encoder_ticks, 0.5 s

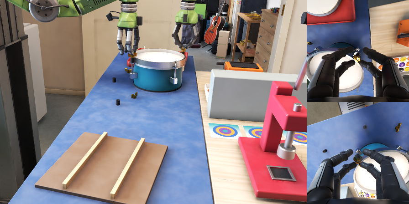R joints -19 -22 70 66 119 149 61, 441 -73 153, 0 0 -100, 22 97 0, 22, tips 18 -19 147, 18 19 146, -18 13 144, -18 -11 144. L joints -11 44 18 38 137 124 -43, 661 84 154, 0 0 -100, 98 -19 0, 21, tips 18 19 146, 18 -19 147, -18 -14 145, -18 12 144. Torso joints 833. Base. Camera 625 -1258 459, -6 92 -40, 100 8 4
1830,1793,2842,2800,3399,3748,2739,22,18,-19,147,18,19,146,-18,13,144,-18,-11,144,1921,2547,2257,2475,3607,3454,1563,21,18,19,146,18,-19,147,-18,-14,145,-18,12,144,833,0,0,2048

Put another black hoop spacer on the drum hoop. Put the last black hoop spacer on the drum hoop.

1902,1687,3000,2744,3411,3733,2357,22,18,-19,147,18,19,146,-18,18,146,-18,-19,147,1870,2257,2520,2638,3432,3704,1508,21,18,18,146,18,-19,147,-18,-18,146,-18,18,146,833,0,0,2048
